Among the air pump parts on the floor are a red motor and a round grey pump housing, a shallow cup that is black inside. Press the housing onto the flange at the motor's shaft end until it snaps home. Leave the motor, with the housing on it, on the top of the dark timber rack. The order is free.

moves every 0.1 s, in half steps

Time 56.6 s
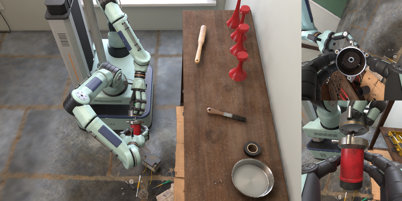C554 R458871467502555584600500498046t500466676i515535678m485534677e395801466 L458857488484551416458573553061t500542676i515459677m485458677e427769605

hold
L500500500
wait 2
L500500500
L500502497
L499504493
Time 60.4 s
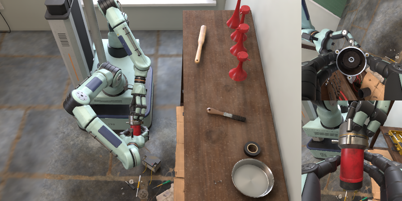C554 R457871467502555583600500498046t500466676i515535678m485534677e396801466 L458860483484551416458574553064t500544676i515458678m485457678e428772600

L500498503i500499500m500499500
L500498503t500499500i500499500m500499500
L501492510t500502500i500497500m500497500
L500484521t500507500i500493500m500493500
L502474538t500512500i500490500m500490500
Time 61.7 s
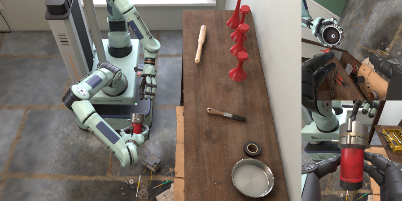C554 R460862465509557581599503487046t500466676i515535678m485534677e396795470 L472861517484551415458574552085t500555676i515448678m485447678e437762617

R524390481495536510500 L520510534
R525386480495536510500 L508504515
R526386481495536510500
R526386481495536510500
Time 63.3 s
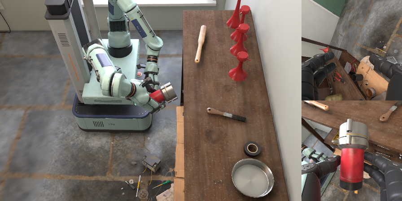C554 R489779453553578532532516407046t500466676i515536678m485534677e422761507 L475862521484551416458574553085t500555676i515448678m485447678e440762618

R584460530494538508500
R589472533494536508500
R590482537494534508500
R582490534494530505500
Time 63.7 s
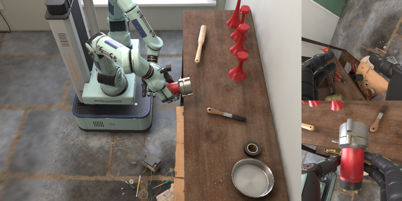C554 R507773460553583515506514401046t500466676i515536678m485534677e426758513 L475862521484551416458574553085t500555676i515448678m485447678e439762618

R567492529494524505500
R556494523496520504500
R553494520496518504500 L500500500
R547494519496514501500
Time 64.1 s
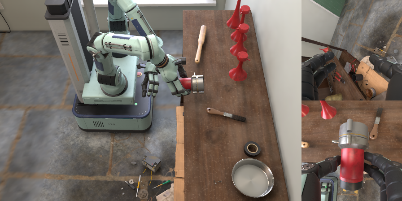C554 R520773465550586504490511401046t500466676i515536678m485534677e427759511 L475862521484551416458574553085t500555676i515448678m485447678e439762618

R538492515497512500500
R531492513497510500500
R532494511497510500500
R529494511497510503500
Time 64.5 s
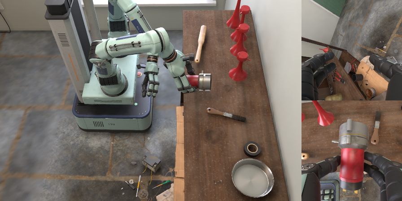C554 R527773468549587499481509402046t500466676i515536678m485534677e428762504 L475862521484551416458574553085t500555676i515448678m485447678e440762618

R529492514497510503500
R531494513499510501500
R533496516499510501500e532516482
R536496516499512501500e541518482
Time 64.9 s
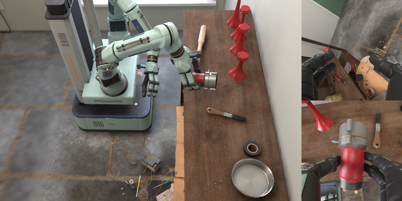C554 R533772471547588494474507404046t500466676i515536678m485534677e435766500 L475862521484551416458574553085t500555676i515448678m485447678e440762618

R537494517497512503500e549518488
R539494519497512503500e553516496
R539496519497514503500e555514501
R543504521497516503500e553512511
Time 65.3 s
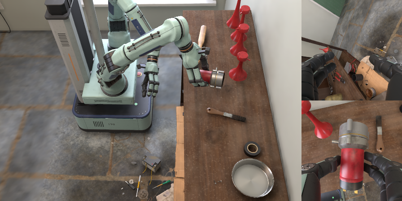C554 R541772474544589489465505407046t500466676i515536678m485534677e446769498 L475862521484551416458574553085t500555676i515448678m485447678e440762618

R548514524496516504500
R540524520497512503500
R524536511499508501500
R507538502
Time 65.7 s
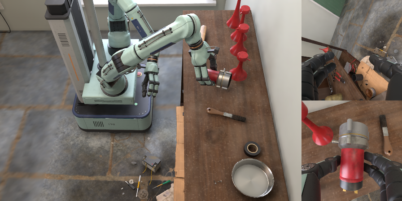C554 R550778477540590483456503410046t500466676i515536678m485534677e453771499 L475862521484551416458574553085t500555676i515448678m485447678e440762619

R500534500
R499524501
R496514501
R497506503
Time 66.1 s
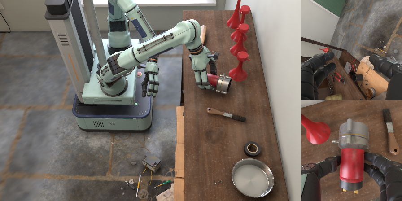C554 R550785477540590483456503410046t500466676i515536678m485534677e448771496 L475862521484551416458574553085t500555676i515448678m485447678e440762618

hold
hold
R500494500499500499500
hold
R499496501
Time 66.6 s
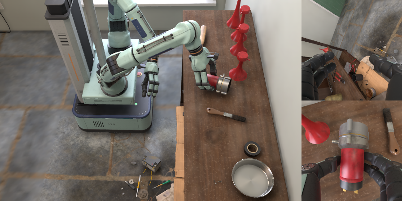C554 R550785477540590483456502410046t500466676i515536678m485534677e448771496 L475862521484551416458574553085t500555676i515448678m485447678e440762618

R499500501
R499504501
R499506501
R499508501
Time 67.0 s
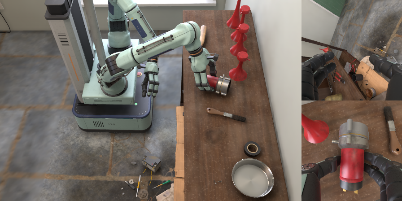C554 R550787477540590483456502410046t500466676i515536678m485534677e446771495 L475862521484551416458574553085t500555676i515448678m485447678e440762618

R499506501
R499506501
R499506501
R499510501
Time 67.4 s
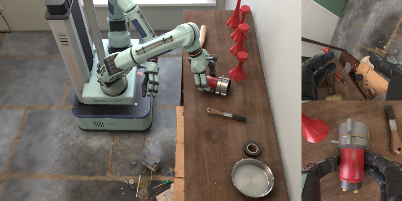C554 R550788477541589482456502410046t500466676i515536678m485534677e445771495 L475862521484551416458574553085t500555676i515448678m485447678e440762618

R500496500
R500494500
hold
hold
hold
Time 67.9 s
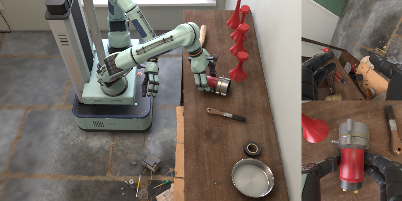C554 R550788477540590483456502410046t500466676i515536678m485534678e445771495 L475862521484551416458574553085t500555676i515448678m485447678e440762618

hold
R500500500t500519494i500483496m500486496
Rt500503500i500497500m500497500
Rt500499500i500501500m500501500
hold
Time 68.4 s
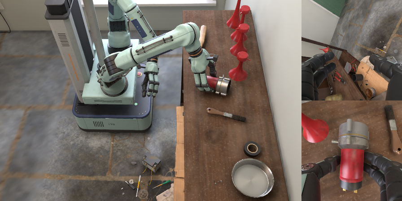C554 R550788477541590482456502410050t500463676i515537678m485535678e445771495 L475862521484551416458574553085t500555676i515448678m485447678e440762618

Rt500500499i500501500m500501500
hold
Rt500497500i500504500m500504500
Rt500496500i500504500
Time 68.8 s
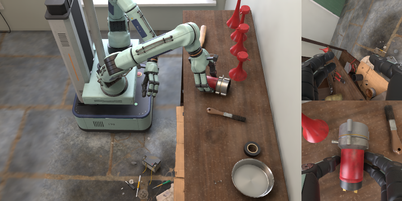C554 R550788477541590482456502410055t500462676i515540678m485538678e445771495 L475862521484551416458574553085t500555676i515448678m485447678e440762618

hold
Ri500501500
R500498500t500497501i500501500m500503500
R499492501t500493501i500505500m500506500
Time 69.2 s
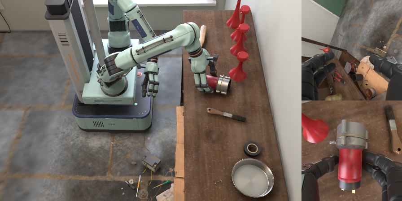C554 R550788477541590482456502410062t500457676i515542678m485541678e445771495 L475862521484551416458574553085t500555676i515448678m485447678e440762618

R494480503t500493501m500506500
R488464505t500496500
R481450506
R470440508
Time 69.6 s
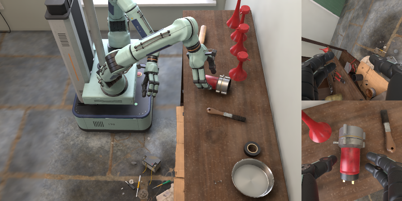C554 R547780478541590483456503410071t500452677i515546678m485546678e446770498 L475862521484551416458574553085t500555676i515448678m485447678e440762618

R454434512m500501500
R437436511
R429442511
R436452510
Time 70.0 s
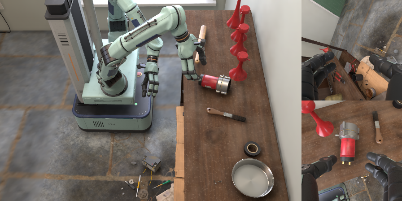C554 R534767480541589482456503410072t500452677i515546678m485546678e441765504 L475862521484551416458574553085t500555676i515448678m485447678e440762618

R450464507
R467478505
R480488505
R491494502
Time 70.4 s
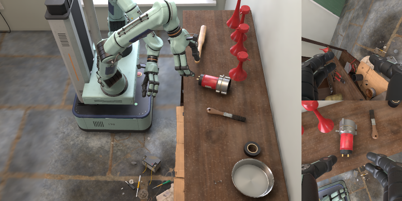C554 R528762482541590483456503410072t500452677i515546678m485546678e437762507 L475862521484551416458574553085t500555676i515448678m485447678e440762618

hold
hold
hold
hold
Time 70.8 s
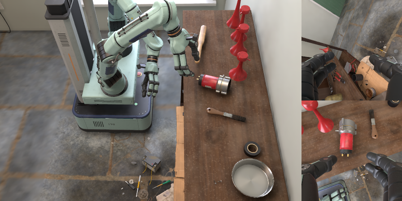C554 R528762481541590483456502410072t500452677i515546678m485546678e437762507 L475862521484551416458574553085t500555676i515448678m485447678e440762618

hold
hold
hold
hold
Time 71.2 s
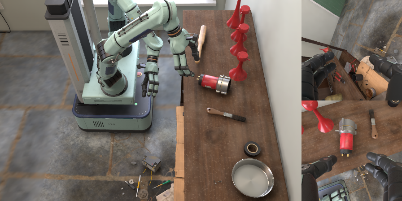C554 R528762481541590483456502410072t500452677i515546678m485546678e437762507 L475862521484551416458574553085t500555676i515448678m485447678e440762618

hold
hold
hold
hold
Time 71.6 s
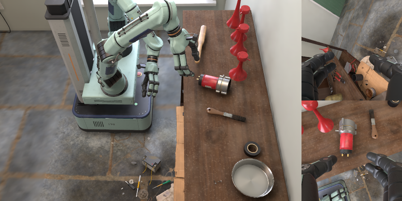C554 R528762481541590483456502410072t500452677i515546678m485546678e437762507 L475862521484551416458574553085t500555676i515448678m485447678e440762618

done
